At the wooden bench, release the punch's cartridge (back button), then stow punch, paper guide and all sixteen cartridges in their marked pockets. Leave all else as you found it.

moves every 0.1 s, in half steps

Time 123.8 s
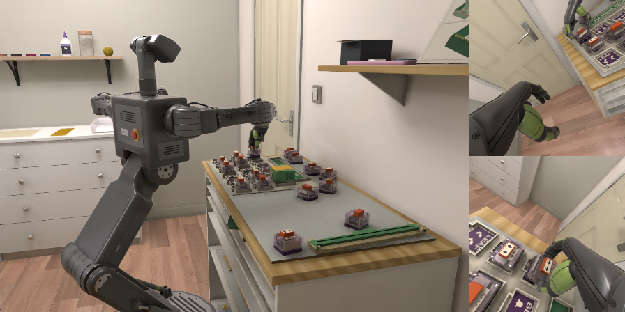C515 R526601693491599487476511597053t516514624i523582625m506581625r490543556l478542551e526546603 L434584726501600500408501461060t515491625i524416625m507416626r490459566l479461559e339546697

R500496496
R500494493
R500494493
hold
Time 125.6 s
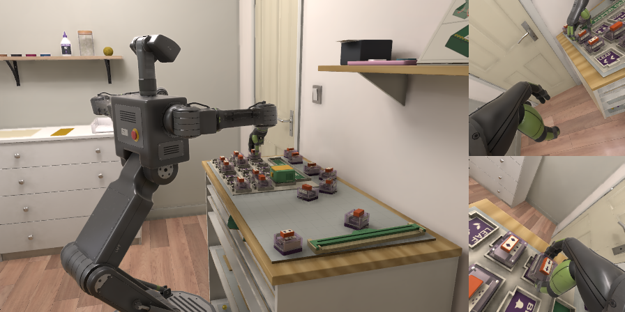C515 R526606692499600498474501597053t516514624i523582625m506581625r490543556l478542551e531548595 L434584726501600500408501461060t515491625i524416625m507416626r490459566l479461559e339546697

Re506492490
hold
hold
R501498498t500518497i500491499m499491498
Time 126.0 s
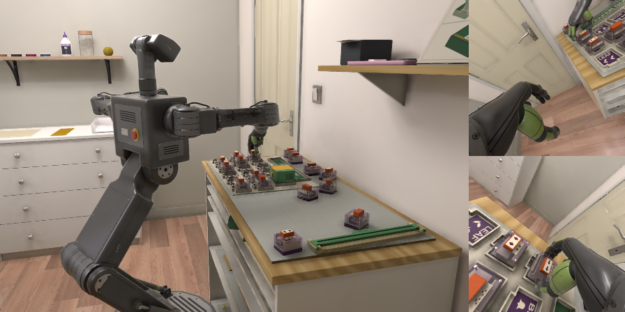C515 R525606692500600501474499597053t516514624i523582625m506581625r490543556l478542551e532547594 L434584726501600500408501461060t515491625i524416625m507416626r490459566l479461559e339546697

R499500497t500508499i500496500m500496499
Rt500499500i500501500m500501500
R500496496t500497500i500503500m500503500
R500482496t500496500i500505500m500505500
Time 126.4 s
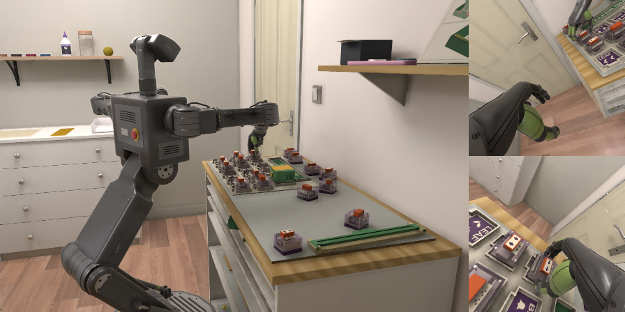C515 R525606692500600501474499597056t516512624i524583625m506583625r490543556l478542551e532547594 L434584726501600500408501461060t515491625i524416625m507416626r490459566l479461559e339546697

R505468496501500498500t500493500i500506500m500506500r500498504l501498502
R524460491501500494500t500495500i500503500m500503500r500499503l501498503
R547464486503500490500t499498500r500498507l501498506
R572476479503500486500i500499500r500500504
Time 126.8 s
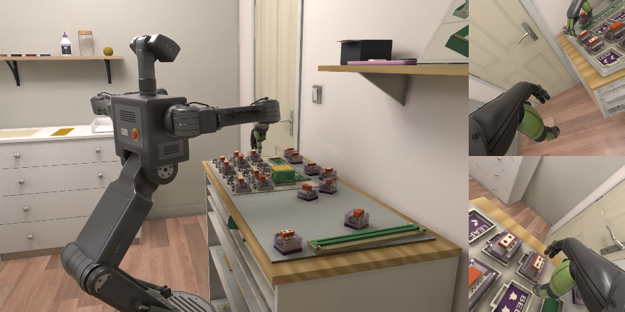C515 R531600690504600502474499597067t516506624i524588625m506588625r490541560l479540555e533544592 L434584726501600500408501461060t515491625i524416625m507416626r490459566l479461559e339546697

R591488474505500482500r500500504
R602496471506500481500r500500502l500500502e511498476
R602500471505500480500r500500502l500500502e509502484
R601498473505500480500e506508485
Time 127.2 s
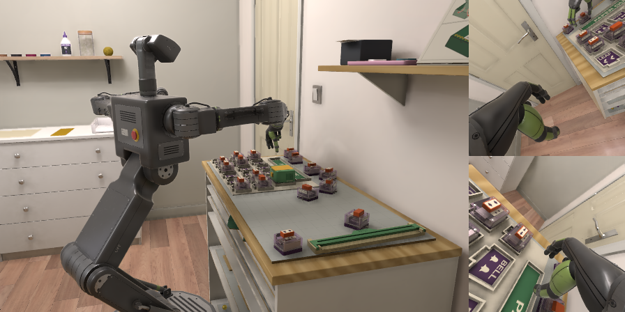C515 R549599686516599506474499597066t515506624i524588625m506588625r490541564l479539558e536544587 L434584726500600500408501461060t515491625i524416625m507416626r490459566l479461559e339546697

R597498472505500480500r500499501
R583500476505500482500r500499501
R569498480504500484500
R548498484503500490500
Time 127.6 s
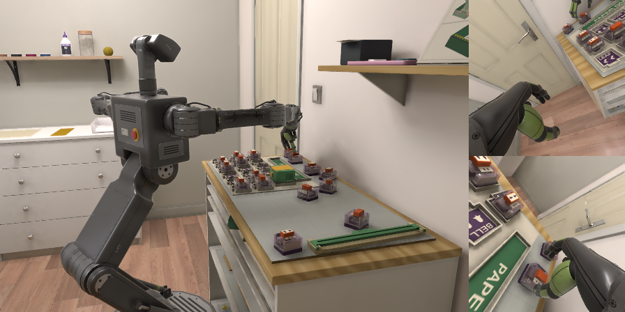C515 R571598680530595509474499597066t515506624i524588625m506588625r490540566l478539559e537546584 L434584726501600500408501461060t515491625i524416625m507416626r490459566l479461559e339546697

R528498491501500494500
R512498495
R502498497501500498500
R499498497
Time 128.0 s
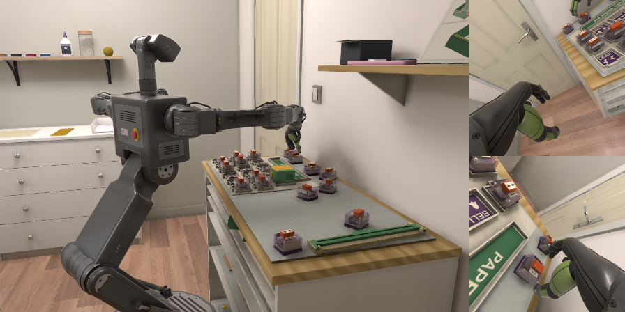C515 R575598679533594510474499597066t515506624i524588625m506588625r490540566l478539559e537547584 L434584726501600500408501461060t515491625i524416625m507416626r490459566l479461559e339546697

hold
R499500497
R499510497500502500500
R498524499
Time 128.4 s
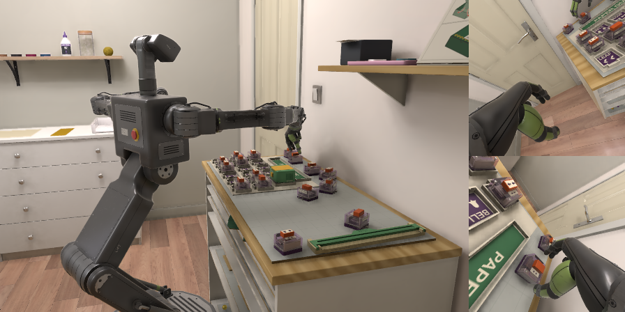C515 R575600679533594509475499597066t515506624i524588625m506588625r490540566l478539559e537548584 L434584726501600500408501461060t515491625i524416625m507416626r490459566l479461559e339546697

R498534499
R499536497
R500530496
R499520497
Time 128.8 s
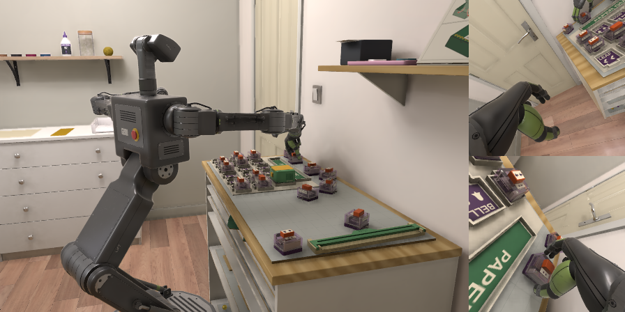C515 R575607680533594509475499597066t515506624i524588625m506588625r490540566l478539559e536552585 L434584726501600500408501461060t515491625i524416625m507416626r490459566l479461559e339546697

hold
R499500497
hold
hold
Rt500512500i500488500m500488500
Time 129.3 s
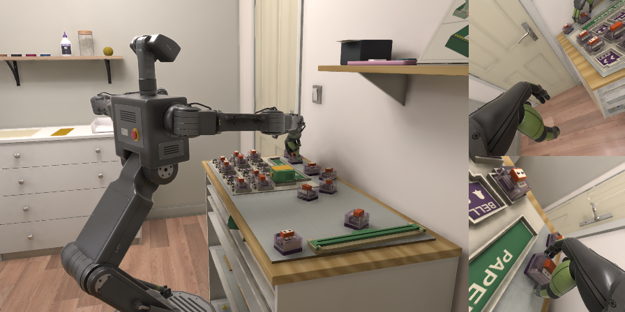C515 R575608680533594509475499597066t515506624i524588625m506588625r490540566l478539559e536553585 L434584726501600500408501461060t515491625i524416625m507416626r490459566l479461559e339546697

R499498497500498500500
R499498497500496500500t500501500i500498500m500497500
R499498497502496501500t501509499i500498500m500498499r500500499
R499498497502496501500t502523496i499491499m500491497r500500497l501500498
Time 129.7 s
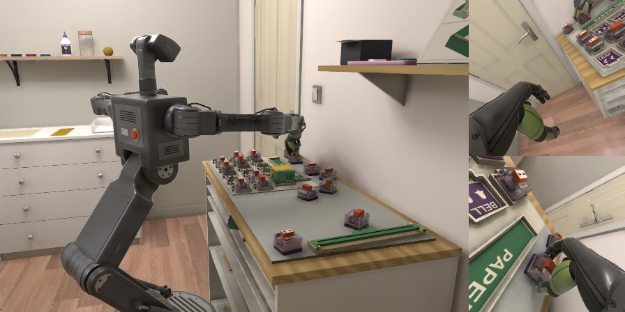C515 R575608680533594510473499596051t515514624i524580626m506579625r490540565l478539559e536553585 L434584726501600500408501461060t515491625i524416625m507416626r490459566l479461559e339546697

Rt503536490i498482497m500483495
R499496497500496500500r500500497l501501497
R498492496i498480496m499481495r500500497
R496478495500498500500t502530492i499481496m499482495l501500498e503486499
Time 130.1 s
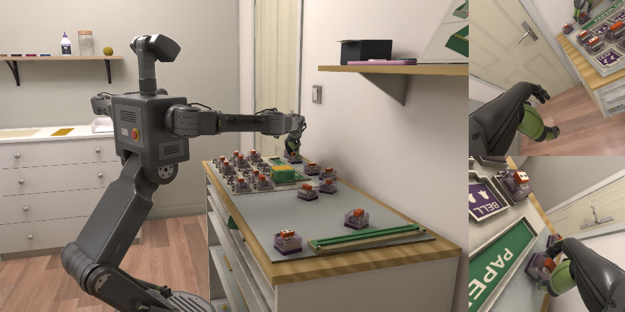C515 R574608680532594511470499595046t516517624i523579626m506578625r490540561l479540556e536554585 L434584726501600500408501461060t515491625i524416625m507416626r490459566l479461559e339546697

R493460492t501527493i499483497m499484496r500500497l500500498e506472490
R476440477500498500500t501524495i499487498m500488497l500500498e515456465
R456430461t500520496i499489498m500490498r500501497l500500498e520448440
R437442445500494500500t500517497i499491499m500491498l500501498
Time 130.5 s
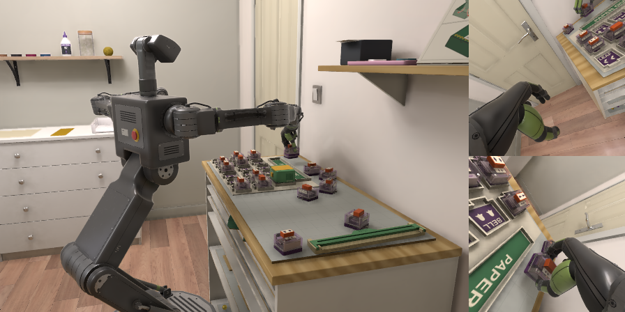C515 R568596674532594512469499595047t515516624i524578625m506578625r490541558l479540553e539545577 L434584726501600500408501461060t515491625i524416625m507416626r490459566l479461559e339546697

R424464436501488503500t500515498i500492499m500492499r500501498l500501498
R417478432501482503500t500515498r500501498
R417490432501478503500t501517497i499491499m500491498l500501499e509492424
R416496433501472503500t501519497r500501499e505498431
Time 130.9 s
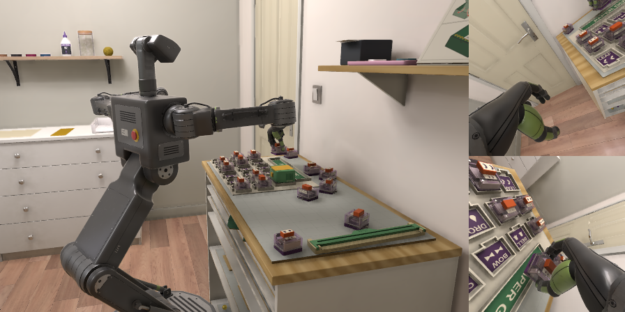C515 R552593662530594516458498591047t515516625i524578625m507578625r490542556l478541551e542541560 L434584726501600500408501461060t515491625i524416625m507416626r490459566l479461559e339546697

R418496434500466504500r499502499e502506436
R422500435499462506500t501520496i499490498e500512444
R430498441501462505500m499490497
R437498445501462505500
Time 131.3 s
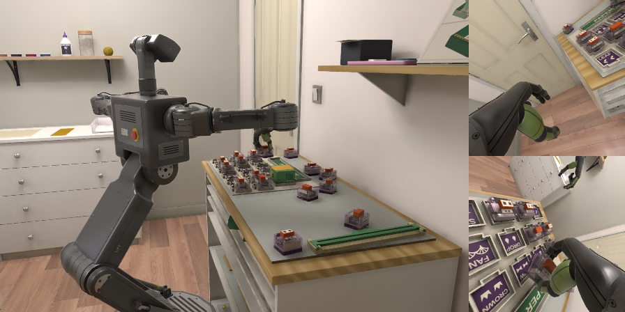C515 R534592648522595524434496575047t515516624i524578625m506577625r489543556l478542551e542542547 L434584726501600500408501461060t515491625i524416625m507416626r490459566l479461559e339546697

R443498451499462506500t501521496i499490499
R445498455499460506500t502523496
R449498457500460504500i499489499m500490498
R454498460500462504500e497506489
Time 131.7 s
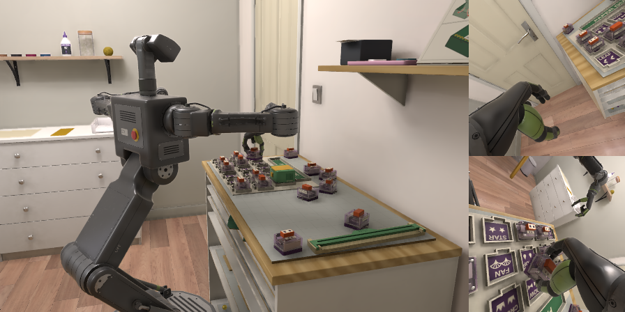C515 R522593639512595529415494553047t515516625i523578626m506578625r489543556l478542551e541546541 L434584726501600500408501461060t515491625i524416625m507416626r490459566l479461559e339546697

R455498463498462503500e500504493
R456500464497462505500t501521495i499489498e502506501
R460500465497462505500t501520496e502506501
R462500466498462503500e501504505
